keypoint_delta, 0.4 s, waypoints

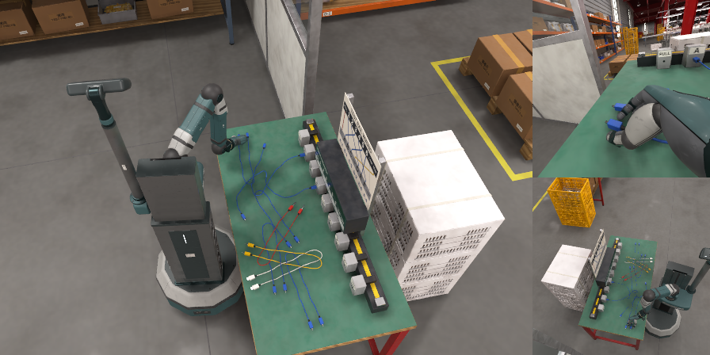R -192 1861 1694, -11 65 75, 99 0 14, 16, tips 16 25 125, 15 69 126, 6 43 74. Base. Camera 1874, -2 80 60, 100 2 0

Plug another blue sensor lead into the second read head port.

R500501500512500501489500498t499508500i500492500m500500500 B500500500
